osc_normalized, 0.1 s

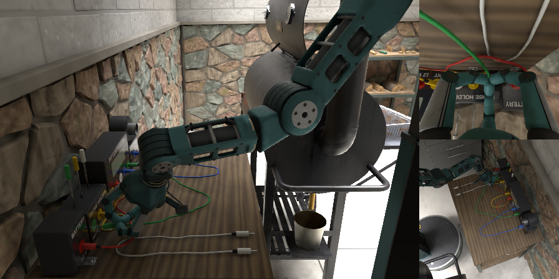R 647 17 920, 62 -7 -78, 48 82 31, 0, tips 0 -10 138, 9 5 138, -4 3 135. Base. Camera 493 626 1354, -8 -93 -37, -100 9 -2

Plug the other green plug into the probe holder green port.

[0.005, -0.001, -0.003, -0.010, -0.034, -0.007, 0.84, 0.000, 0.000, 0.000, 0.000, 0.000, 0.000, 0.000, 0.000, 0.000, 0.000, 0.000, 0.000]
